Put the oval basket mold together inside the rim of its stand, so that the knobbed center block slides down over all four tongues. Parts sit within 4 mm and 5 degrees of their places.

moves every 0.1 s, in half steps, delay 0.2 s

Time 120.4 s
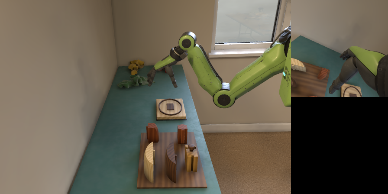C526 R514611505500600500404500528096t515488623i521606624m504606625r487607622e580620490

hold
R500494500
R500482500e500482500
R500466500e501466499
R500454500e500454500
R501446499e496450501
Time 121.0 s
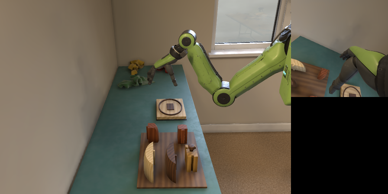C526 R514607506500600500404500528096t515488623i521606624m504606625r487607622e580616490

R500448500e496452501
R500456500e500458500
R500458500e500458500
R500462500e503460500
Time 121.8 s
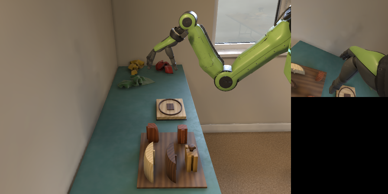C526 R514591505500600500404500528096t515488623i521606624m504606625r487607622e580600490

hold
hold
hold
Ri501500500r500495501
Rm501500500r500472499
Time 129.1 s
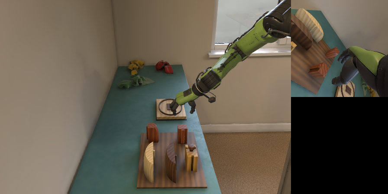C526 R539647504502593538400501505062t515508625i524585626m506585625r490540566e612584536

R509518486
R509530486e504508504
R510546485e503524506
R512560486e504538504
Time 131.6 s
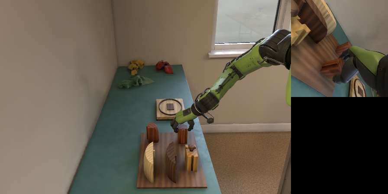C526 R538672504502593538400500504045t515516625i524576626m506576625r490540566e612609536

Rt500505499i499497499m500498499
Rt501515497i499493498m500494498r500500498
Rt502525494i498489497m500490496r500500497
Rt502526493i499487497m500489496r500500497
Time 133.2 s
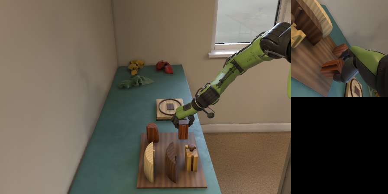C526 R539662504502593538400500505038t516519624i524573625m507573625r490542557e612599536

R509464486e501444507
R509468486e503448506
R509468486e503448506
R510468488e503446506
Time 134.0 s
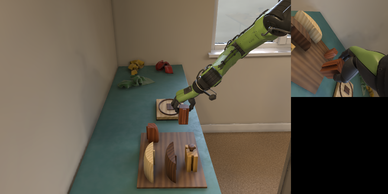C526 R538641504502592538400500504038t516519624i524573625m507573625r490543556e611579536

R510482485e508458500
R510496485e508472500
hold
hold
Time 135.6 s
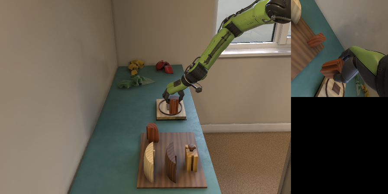C526 R529648541501590544400500503038t516519624i524573625m507573625r490543556e604554543

R508498602500498500500
R514488602497500500500
R518478601497500500500
R524470598497500500500
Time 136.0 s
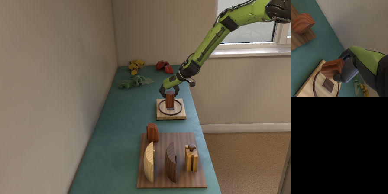C526 R527650564501591542400500502038t516519624i524573625m507573625r490543556e600547544

R528460594497500500500
R534450589497500500500
R537440583497502500500
R540432572
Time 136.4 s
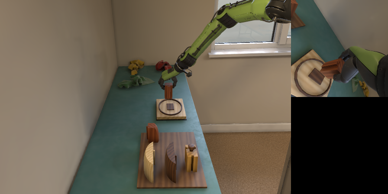C526 R528646587502592540400502502038t516519624i524573625m507573625r490543556e598544544

R539436551500502500500
R536444527499502499500
R531458501
hold
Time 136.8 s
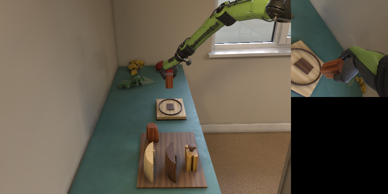C526 R531638603503592538400502503038t516519624i524573625m507573625r490543556e596542544

hold
hold
hold
hold
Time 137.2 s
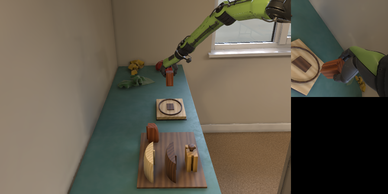C526 R532638604504592538400503504038t516519624i524573625m507573625r490543556e596542544

R523474475
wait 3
R525480474
R525490474e503518500
R523504475e503532500
R523518475e506546500
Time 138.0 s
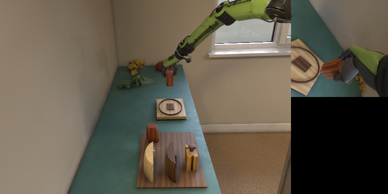C526 R532638604504592538400503504038t516519624i524573625m507573625r490543556e596543544

R525528477e510556502
R525530477e511556500
R522528477e508554500
R522524477e506550500
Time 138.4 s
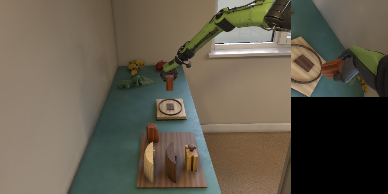C526 R532648604503592538400502504038t516519624i524573625m507573625r490543556e597554544

R522522477e504546502
R521522478e504548502
R521522478e503546500
R522514480e499540501
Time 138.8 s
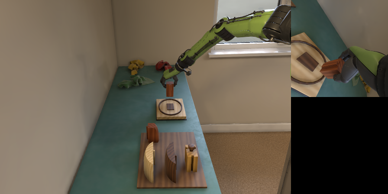C526 R532658603503592538400502504038t516519624i524573625m507573625r490543556e597564544

R522500480e497526500
hold
hold
hold
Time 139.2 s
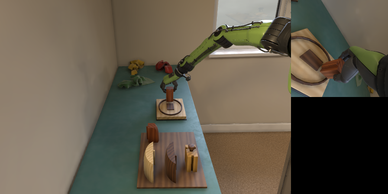C526 R531665604504592538400503504038t516519624i524573625m507573625r490543556e596569544

hold
hold
Rt503526494m499487496
hold
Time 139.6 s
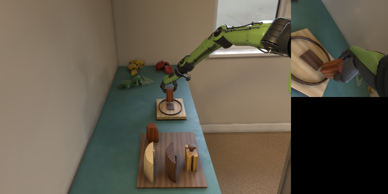C526 R532665604504592538400503504038t516519624i524573625m507573625r490543556e596569544

hold
R525478474
R524478472499498501500
R524478472
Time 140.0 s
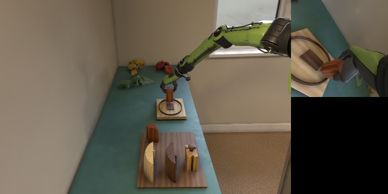C526 R532665604504592538400503504038t517519625i524573625m506572625r490543556e596569544

hold
hold
hold
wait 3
R525472477501498499500
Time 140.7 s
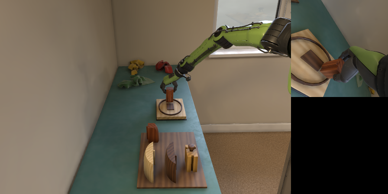C526 R532665603503593537400503503038t517519625i524573625m506572625r490543556e596569544

R523468478500498497500t501526493
R522470477500498497500
hold
R523476475
hold
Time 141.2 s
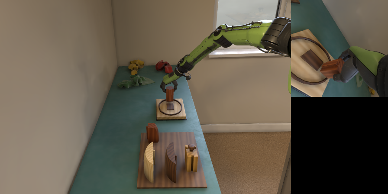C526 R532664603505593537400505501038t516519624i524573625m506572625r490543556e595568544

hold
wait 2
R523480475
R523490475e503516500
R523498475e503524500
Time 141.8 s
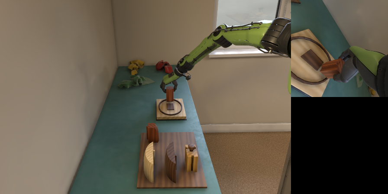C526 R532664604505593537400505501038t516519624i524573625m506572625r490543556e595568544

R522498477e503524500
hold
hold
hold
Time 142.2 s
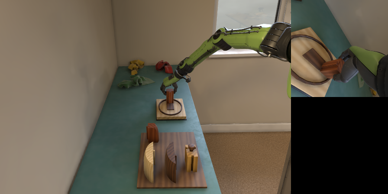C526 R532668604505593537400505501038t516519624i524573625m506572625r490543556e595572544

hold
hold
R523478475t500519496i499490498m500491498
Rt500505499i500497499m500497499
Rt500499500i500501500m500501500
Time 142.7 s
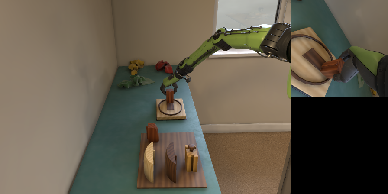C526 R532668603505593537400504501039t516519624i524573625m506572625r490543556e595572544

Rt500498500i500502500m500502500
Rt500497500i500503500m500503500
Rt500496500i500504500m500504500
Rt500493500i500508500m500508500r500498505
Rt499495500i499506500r500497506
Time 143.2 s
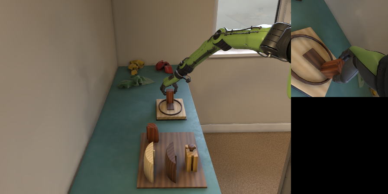C526 R532668603505593537400504501046t516515625i525577625m506576625r490543556e595572544

Rt499498500r500497507
R522476477r500499505
Rr500500504
hold
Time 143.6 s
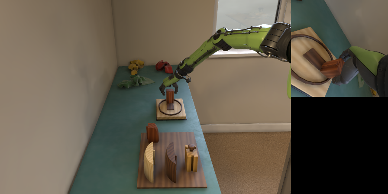C526 R532668603505593537400505501057t515510625i524582625m506582625r490540564e595572544

hold
hold
R522466477e503492500
R522450477e503474500
R523434475e500460500
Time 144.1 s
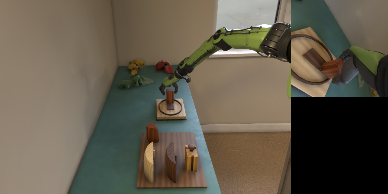C526 R532668604505593537400505501057t515511625i524582625m506583625r490540566e595571544

R524424472e500452500
R524424472e500452500
R524430472e503458500
R525442474e510466502
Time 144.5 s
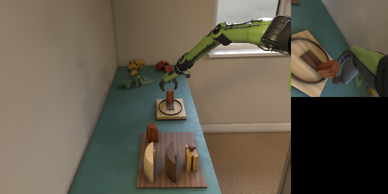C526 R531658604505593537400505501057t515511625i524582625m506583625r490540566e594561544

R526460473e510484502
hold
hold
hold
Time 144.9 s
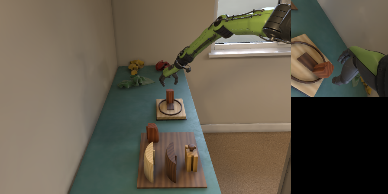C526 R532653603505593537400505501057t515511625i524582625m506583625r490540566e595557544

hold
R513474461499492499500t500497500i500503500m500503500
R502472443494484497500
R493470428493476496500i500503500
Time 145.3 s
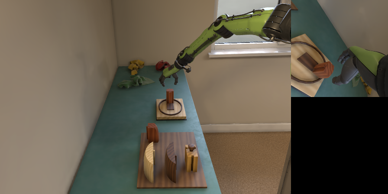C526 R532653603505593537400505501057t515511625i524582625m506583625r490540566e595556544

R489468418492470494500
R486466412490466493500
R489464412490468493500
R492464412490468495500
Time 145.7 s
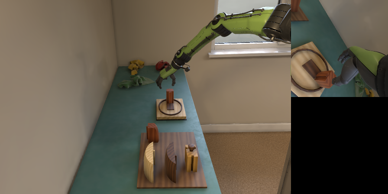C526 R525651592502595532402508481062t515508625i524586625m506585625r490540566e590553543

R494464412490468495500
R496460411490468493500
R499460411490468493500
R499458411490468495500
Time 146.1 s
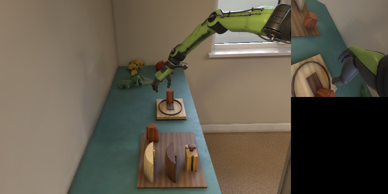C526 R518649577499597526410510457062t515508625i524586625m506585625r490540566e584549541

R500456412490466495500
R502454411492466494500
R503454412492468494500
R504452411492468497500
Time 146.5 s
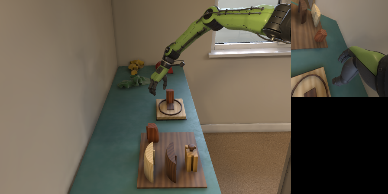C526 R512645562498598518424511436062t515508625i524586625m506585625r490540566e578545538

R504450411492468497500
R507448411493468496500
R509448413493466496500
R510446411492466497500
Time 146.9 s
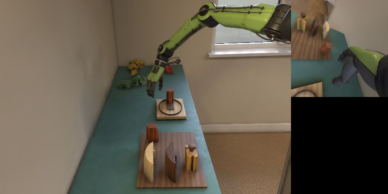C526 R507639546498599512443508419062t515508625i524586625m506585625r490540566e571540534

R510444411492468497500
R513444414494468497500
R517444416494466497500
R518444417493466498500
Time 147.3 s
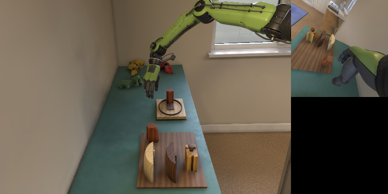C526 R504631529498600506465505406062t515508625i524586625m506585625r490540566e564534529

R520446421493468498500
R522454436496474498500
R524462453497480497500
R525474474
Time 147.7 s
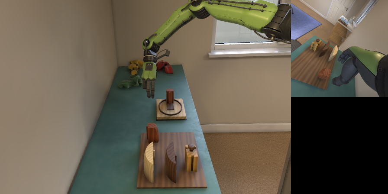C526 R502623513499600501489501401062t515508625i524586625m506585625r490540566e559528523

hold
hold
hold
R520480492499500501500
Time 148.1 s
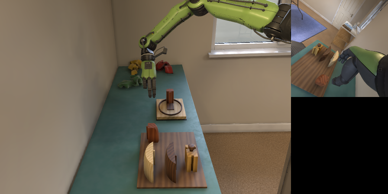C526 R503620509500600500495500400062t515508625i524586625m506585625r490540566e558526521

R517474486
R519478488
hold
hold
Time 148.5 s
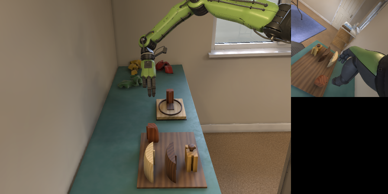C526 R502619508500600499495499400062t515508625i524586625m506585625r490540566e558526521

hold
R523492495
R524498494e507522510
R523508495e508534512
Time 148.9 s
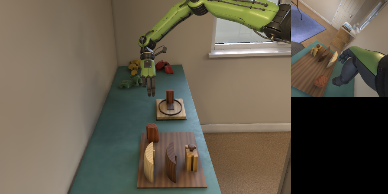C526 R502619508500600499495499400062t515508625i524586625m506585625r490540566e558526521

R523520495e508544512
R521530496e508550512
R521538496e508556512
R521544496e508558512
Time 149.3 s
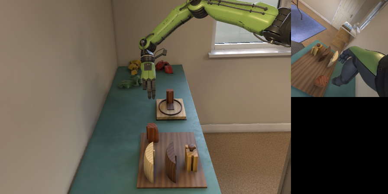C526 R502624508500600499495499400062t515508625i524586625m506585625r490540566e558532521

R523542495e508558512
R521536494e508556512
R520534495e507554510
R519534496e507554510
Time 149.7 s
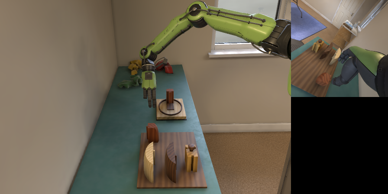C526 R502635508500600500495500400062t515508625i524586625m506585625r490540566e558543521

R520534498e508556512
R520532495e508554512
R520536495e508556512
R520536495e507556510
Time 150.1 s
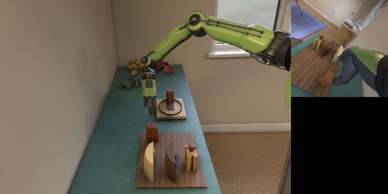C526 R502645508500600500495500400062t515508625i524586625m506585625r490540566e558552521

R521536496e507556510
R520536498e508556512
R519536496e507556510
R519536496e507554510
